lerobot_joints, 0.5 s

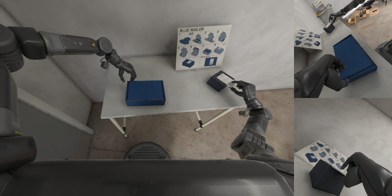R joints 22 34 40 40 120 -70 -108, 515 -582 78, 88 22 -41, 40 10 91, 11, tips 15 29 125, 15 65 125, 6 43 74, -10 40 66, -22 39 59. L joints 109 30 -129 80 -36 47 119, 508 120 130, -8 10 -99, -10 99 11, 30, tips 14 -24 125, 21 -69 125, 4 -69 125, -13 -70 121, -28 -71 110. Torso joints 292. Base. Head 0 55. Camera 84 -2 589, 54 0 -84, 0 -100 0
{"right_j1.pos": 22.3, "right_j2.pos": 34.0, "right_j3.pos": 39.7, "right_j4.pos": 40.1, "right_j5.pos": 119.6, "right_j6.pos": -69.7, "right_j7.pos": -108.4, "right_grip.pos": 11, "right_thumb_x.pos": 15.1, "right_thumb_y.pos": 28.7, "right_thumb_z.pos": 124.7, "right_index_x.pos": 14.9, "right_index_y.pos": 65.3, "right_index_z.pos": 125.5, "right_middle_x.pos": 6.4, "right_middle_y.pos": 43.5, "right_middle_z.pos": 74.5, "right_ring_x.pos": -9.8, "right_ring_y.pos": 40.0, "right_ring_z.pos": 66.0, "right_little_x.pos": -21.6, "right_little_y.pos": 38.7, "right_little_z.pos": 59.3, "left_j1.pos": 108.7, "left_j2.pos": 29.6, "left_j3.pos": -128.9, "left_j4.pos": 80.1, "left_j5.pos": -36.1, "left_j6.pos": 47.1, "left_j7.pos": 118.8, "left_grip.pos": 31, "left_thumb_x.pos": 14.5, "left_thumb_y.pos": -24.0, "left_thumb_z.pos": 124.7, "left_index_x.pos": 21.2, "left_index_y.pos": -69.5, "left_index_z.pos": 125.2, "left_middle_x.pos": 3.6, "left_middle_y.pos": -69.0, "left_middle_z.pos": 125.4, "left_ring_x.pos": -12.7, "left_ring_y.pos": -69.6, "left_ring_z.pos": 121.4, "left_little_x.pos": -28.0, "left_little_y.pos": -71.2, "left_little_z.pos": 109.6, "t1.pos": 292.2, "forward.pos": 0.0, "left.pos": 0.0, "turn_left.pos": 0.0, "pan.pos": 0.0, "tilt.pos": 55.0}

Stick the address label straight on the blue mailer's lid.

{"right_j1.pos": 22.2, "right_j2.pos": 34.0, "right_j3.pos": 39.7, "right_j4.pos": 40.1, "right_j5.pos": 119.6, "right_j6.pos": -69.8, "right_j7.pos": -108.4, "right_grip.pos": 0, "right_thumb_x.pos": 15.2, "right_thumb_y.pos": 41.0, "right_thumb_z.pos": 124.8, "right_index_x.pos": 16.7, "right_index_y.pos": 53.0, "right_index_z.pos": 125.9, "right_middle_x.pos": 5.7, "right_middle_y.pos": 43.5, "right_middle_z.pos": 74.4, "right_ring_x.pos": -9.9, "right_ring_y.pos": 40.1, "right_ring_z.pos": 66.1, "right_little_x.pos": -21.4, "right_little_y.pos": 38.6, "right_little_z.pos": 59.1, "left_j1.pos": 108.7, "left_j2.pos": 29.6, "left_j3.pos": -128.9, "left_j4.pos": 80.1, "left_j5.pos": -36.1, "left_j6.pos": 47.1, "left_j7.pos": 118.8, "left_grip.pos": 32, "left_thumb_x.pos": 14.4, "left_thumb_y.pos": -24.0, "left_thumb_z.pos": 124.7, "left_index_x.pos": 21.2, "left_index_y.pos": -69.5, "left_index_z.pos": 125.2, "left_middle_x.pos": 3.6, "left_middle_y.pos": -68.3, "left_middle_z.pos": 125.2, "left_ring_x.pos": -12.7, "left_ring_y.pos": -69.1, "left_ring_z.pos": 121.4, "left_little_x.pos": -28.0, "left_little_y.pos": -71.4, "left_little_z.pos": 109.6, "t1.pos": 292.2, "forward.pos": 0.1, "left.pos": 0.1, "turn_left.pos": 0.0, "pan.pos": -0.1, "tilt.pos": 55.0}
